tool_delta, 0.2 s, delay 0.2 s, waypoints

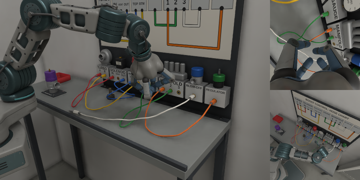R 52 303 774, 22 89 39, 96 -12 -26, 34, tips 0 -33 158, 2 0 151, 0 20 124, -21 0 124. Base. Camera 431, -2 36 93, 100 5 0

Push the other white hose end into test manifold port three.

R508379494536495462499t500500500i501500501m500501501r500500500 B500500500
